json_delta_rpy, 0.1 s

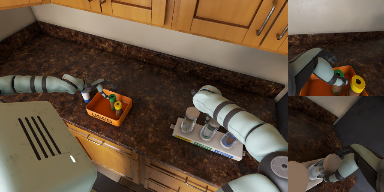R 551 -306 171, -1 0 -100, 63 -78 0, 62, tips 13 1 105, 18 77 105, 3 76 105. L 498 186 140, 14 -70 -70, -98 -20 1, 56, tips 12 -4 104, 17 -73 105, 3 -74 105. Base. Camera 78 -210 777, 57 29 -77, 46 -89 1

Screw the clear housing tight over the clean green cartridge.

{"right": {"position": {"x": -0.3, "y": 1.1, "z": 0.7}, "rotation": {"roll": 0.1, "pitch": 0.1, "yaw": 11.7}, "grip": 0.78}, "left": {"grip": 0.69}}
